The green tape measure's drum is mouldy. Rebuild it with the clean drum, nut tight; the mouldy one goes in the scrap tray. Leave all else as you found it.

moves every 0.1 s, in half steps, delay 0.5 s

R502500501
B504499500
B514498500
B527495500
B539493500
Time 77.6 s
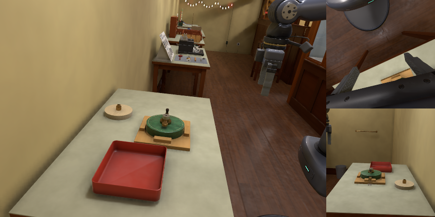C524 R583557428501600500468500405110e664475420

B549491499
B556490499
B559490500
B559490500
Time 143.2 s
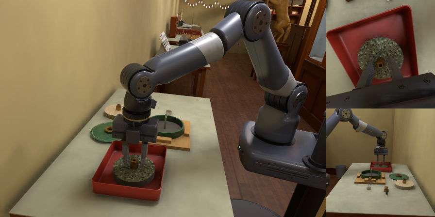C524 R485599382499600500599501488036e554505416

R472486607
R471490608
R472492607
R473494605
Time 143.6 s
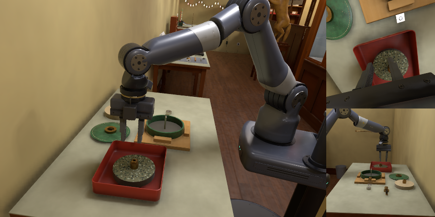C524 R481591397500600499599500488036e555501425

R472496607
R474498608
R473498605
R474502604
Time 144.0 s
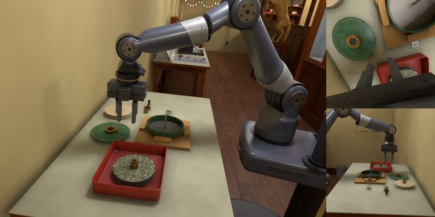C524 R474588420500600499599500488036e553500435

R475506596
R479506584503500500500
R484508571
R488512556
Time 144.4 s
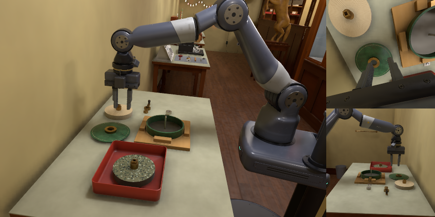C524 R468588443500600499599500488036e549503446

R491514538
R495516524
hold
hold
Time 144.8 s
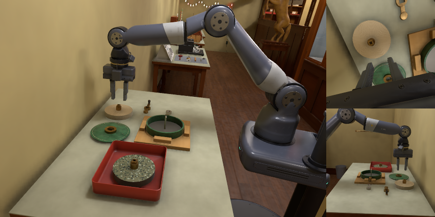C524 R462589464500600500599500488036e544510455

R503498500
hold
R502502501
R504516501499498502500
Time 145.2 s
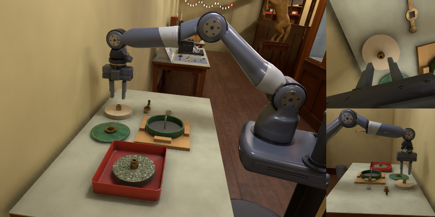C524 R460592474500600500599500488036e541514460

R509532502499496502500
R506540502
R503542502
R502534501
R503522500
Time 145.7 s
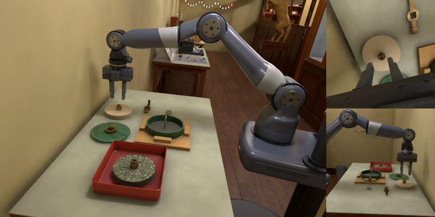C524 R459593474500600500599500488036e541514460

R503510500
hold
hold
R502498501500500500497
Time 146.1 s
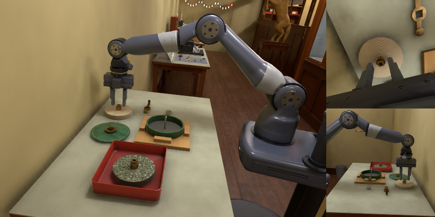C524 R460601474500600500600500490036e540516460

hold
R503500500500500500497
hold
R502498501500500500497
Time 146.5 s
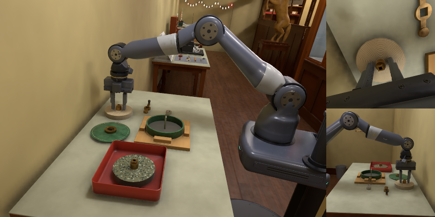C524 R460604474500600500600500490036e539517460

hold
R502498501500500500497
hold
R503498500500500500497
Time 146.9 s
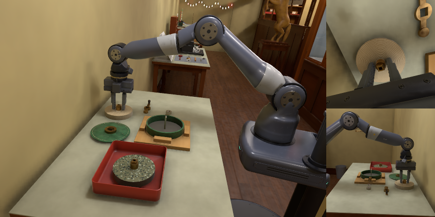C524 R460605474500600500600500490030e539517460

hold
R503498500500500500497
hold
hold
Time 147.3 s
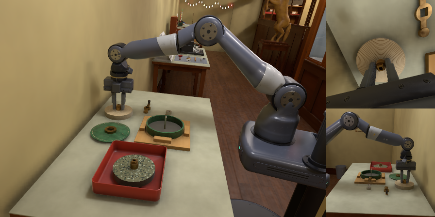C524 R460605474500600500600500490024e539517460

R502498501
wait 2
R507480498
R517460490
R539444475
R560440457
R574444448500502500500
R580450447
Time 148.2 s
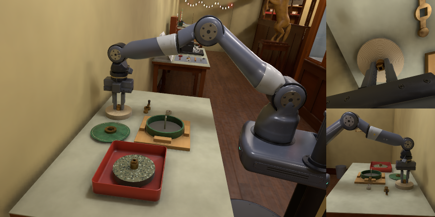C524 R460605474500600500600500490020e539517460

R581456446500502500500
R582460444500504500500
R582466444
R581472446
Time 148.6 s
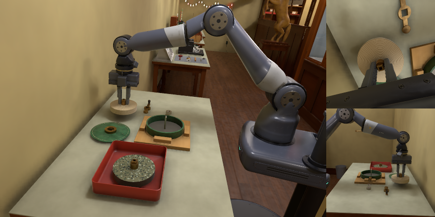C524 R468595468500600500600500490020e547506457

R576480449498502499500
R568486453498504499500
R556498462
R545508471500502500500
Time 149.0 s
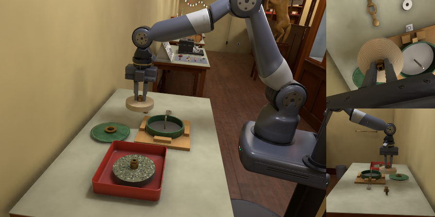C524 R485585456499600500599501488020e563491451

R529514482
R514516491
R505512496
hold
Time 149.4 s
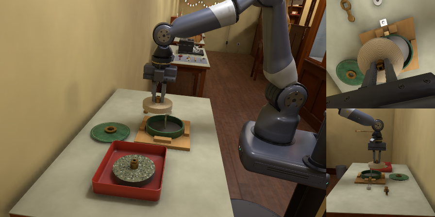C524 R502581445500600500599500486020e577483446

hold
hold
hold
hold
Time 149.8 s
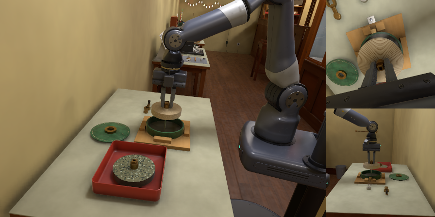C524 R508584440500600500599500485020e581481445

R502500501
R502502501500498500500
R502506501
R502508501
R502508501
R502508501
R502508501
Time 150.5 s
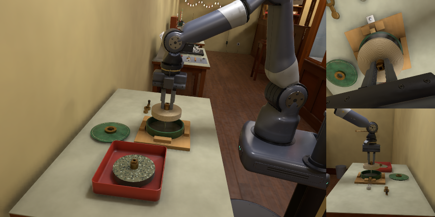C524 R508585440500600500599500485020e580481445

R502508501
R504508501
R504508501
R502508501
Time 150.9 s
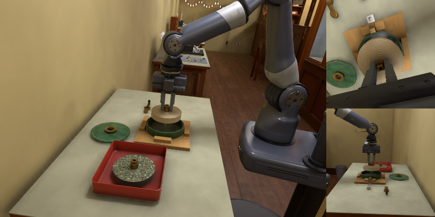C524 R508587440500600500599500486020e579482445

R502508501
R502508501
R502508501
R502508501
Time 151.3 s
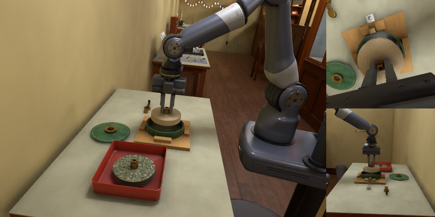C524 R508589440500600500599500486020e578482445

R502508501
R502508501
R502508501
R502508501
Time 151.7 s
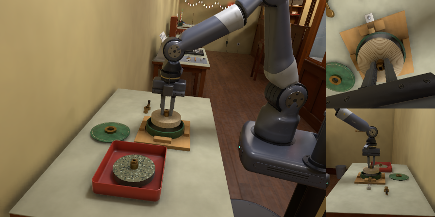C524 R509591440500600500599500486020e577483444

R502508501
R502508501
R502508501
R502508501
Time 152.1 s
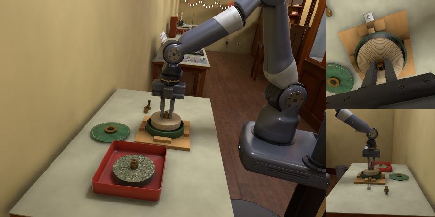C524 R508594440500600500599500486020e576484444

R502508501
R502508501
R502508501
R502508501
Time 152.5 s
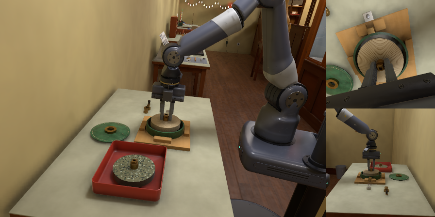C524 R508596440500600500599500486020e574484444

R502506501
R502502501
hold
hold
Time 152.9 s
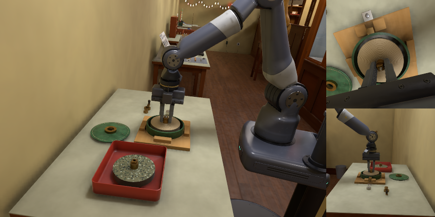C524 R508599440500600500599500486020e573485444

R502502501500500500513
hold
hold
hold
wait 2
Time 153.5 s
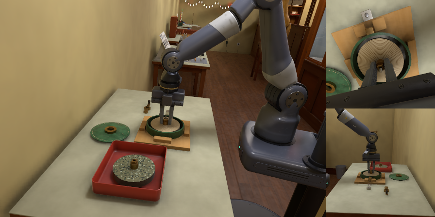C524 R508600440500600500599500486020e572485444

R503478500500500500523
R500456500
R494442501
R483440500
R451456495
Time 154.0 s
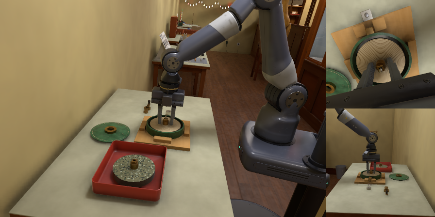C524 R508600440500600500599500486033e572486444

R422476491
R406496489
R398504488500498500500
R398512488
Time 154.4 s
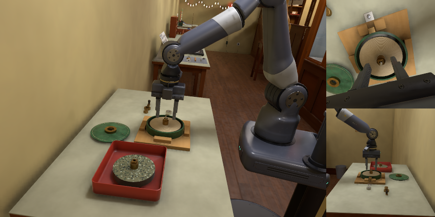C524 R508593440500600500599500486053e576483444

R404516490
R414520490
R424522491
R440524493
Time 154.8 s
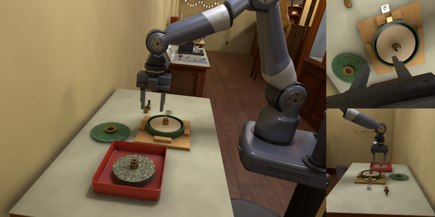C524 R492586438500600500599500486056e567488443

R455526496499498502500
R471524498
R486518499
R497510500
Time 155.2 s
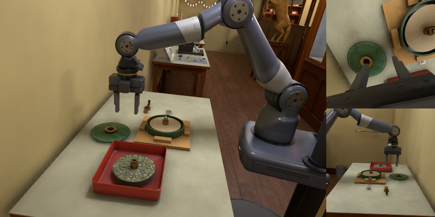C524 R471590436501600500599499487056e550502442

R502502501
hold
hold
R502512501
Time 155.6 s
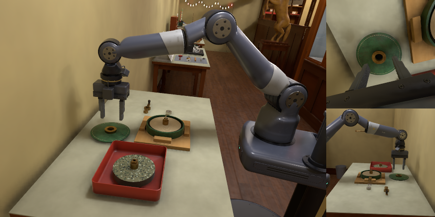C524 R460596434501600500599499488056e541513441

R502528501
R502534501
R502532501
R502526501
R504520501
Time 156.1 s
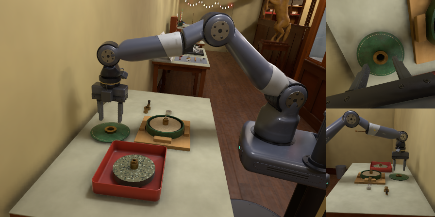C524 R459598434500600500599500488056e540514441

hold
R502500501
hold
hold
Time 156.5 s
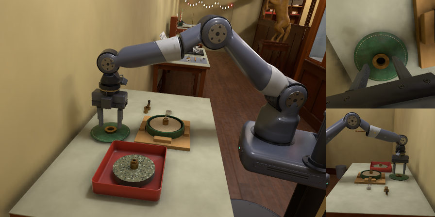C524 R459605434500600500599500488056e538517441

R502498501500500503460
R502498501500500503460
R504496501500500500460
R503498500500500500460
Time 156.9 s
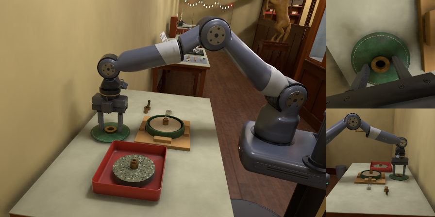C524 R459607434500600500599500488056e538518441

R502498501500500500490
R503498502500500500490
R503498502500500500490
hold
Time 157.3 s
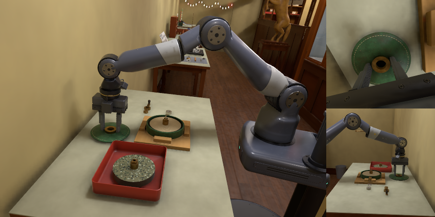C524 R459607434499600500599501488042e538517441

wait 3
R507474500
R516450502
R541432506
R568426509
R589430512
